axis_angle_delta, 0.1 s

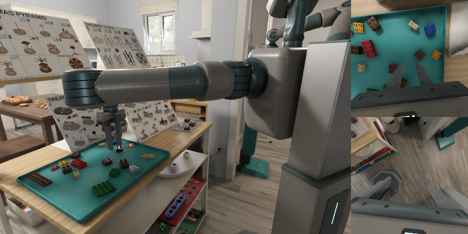R 460 -388 305, 0 0 -100, 0 -100 0, 128. L 451 574 63, 0 -1 -100, 58 -81 1, 44. Base. Camera -431 671 458, 87 -40 -30, -42 -91 -1

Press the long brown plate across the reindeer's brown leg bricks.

right position: 0.0 0.0 0.0
left position: -1.8 7.2 0.0; rotation: 0.99 -0.01 -0.16 0.5
base: 0.0 0.0 0.0
